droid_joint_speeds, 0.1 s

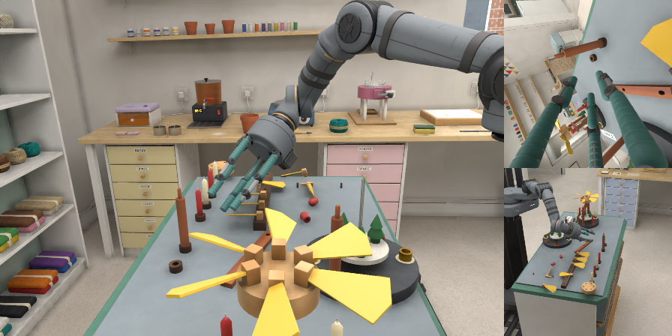R joints -34 53 68 71 35 86 77, 655 186 946, 11 83 -55, 43 -53 -73, 46. Torso joints 810. Base. Camera 196 715 1256, 56 -76 -33, -81 -58 -4

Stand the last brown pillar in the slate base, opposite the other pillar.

[-0.02, -0.09, 0.12, -0.22, 0.48, -0.36, 0.41, 0.64, 0.000, 0.000, 0.000, 0.00]
